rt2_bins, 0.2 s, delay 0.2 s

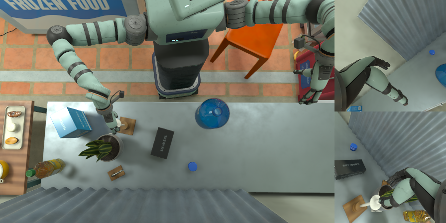R 485 -369 1050, 0 0 -100, 100 0 0, 42, tips 13 12 104, 18 67 105, 3 67 105. L 480 290 1323, 0 0 -100, -100 0 0, 81, tips 13 10 103, 18 -89 104, 3 -90 105. Base. Camera 574 -143 1941, -12 1 -99, 14 99 -1

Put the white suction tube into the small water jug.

0 128 124 121 128 128 128 121 128 128 128 128 128 128 128 128 128 128 128 128 128 128 128 0 128 128 128 128 128 128 128 128 128 128 128 128
